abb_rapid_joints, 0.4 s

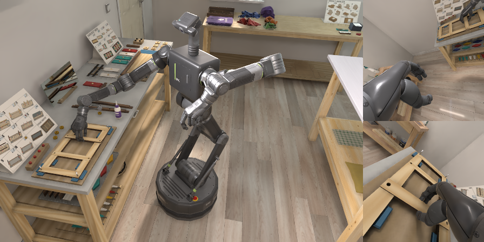R joints 55 22 -36 48 67 -56 -40, 658 -213 34, 9 6 -99, 75 65 11, 25, tips 15 27 124, 23 68 125, 7 67 125, -9 36 60, -21 41 52. L joints 27 128 -19 118 -49 49 172, 333 396 361, 0 -1 -100, -95 30 0, 46, tips 15 -16 124, 24 -77 125, 6 -77 125, -10 -40 66, -22 -39 60. Torso joints 384. Base. Camera 967 1093 1119, -50 -61 -62, -78 63 1
T_ROB_R: MoveAbsJ [54.6,22.5,-35.7,48.5,66.5,-56.4,-40.1], vmax, fine, tool0;
T_ROB_R: g_MoveTo 25.0;
T_ROB_R: Set_thumb [15.2,27.4,124.2];
T_ROB_R: Set_index [23.3,67.6,125.0];
T_ROB_R: Set_middle [6.6,67.3,125.2];
T_ROB_R: Set_ring [-9.5,36.2,60.1];
T_ROB_R: Set_little [-21.3,40.6,52.5];
T_ROB_L: MoveAbsJ [27.1,128.0,-18.7,118.2,-49.4,48.8,172.1], vmax, fine, tool0;
T_ROB_L: g_MoveTo 45.9;
T_ROB_L: Set_thumb [14.8,-16.1,124.2];
T_ROB_L: Set_index [23.7,-76.9,125.2];
T_ROB_L: Set_middle [5.7,-77.0,124.8];
T_ROB_L: Set_ring [-10.2,-39.9,65.7];
T_ROB_L: Set_little [-21.6,-38.9,59.8];
Set_torso [383.9];
Set_base [0.0,0.0,0.0];

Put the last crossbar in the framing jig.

T_ROB_R: MoveAbsJ [58.9,19.6,-38.6,41.6,63.9,-59.8,-39.2], vmax, fine, tool0;
T_ROB_R: g_MoveTo 10.5;
T_ROB_R: Set_thumb [16.8,43.7,119.3];
T_ROB_R: Set_index [22.5,60.2,123.1];
T_ROB_R: Set_middle [6.2,58.5,122.2];
T_ROB_R: Set_ring [-9.6,36.1,60.1];
T_ROB_R: Set_little [-21.1,40.7,52.4];
T_ROB_L: g_MoveTo 46.0;
T_ROB_L: Set_thumb [14.9,-16.4,124.2];
T_ROB_L: Set_index [23.7,-76.2,125.1];
T_ROB_L: Set_middle [5.8,-76.9,124.9];
T_ROB_L: Set_ring [-10.4,-40.1,65.8];
T_ROB_L: Set_little [-21.3,-39.1,59.1];
Set_base [-0.1,0.0,0.0];
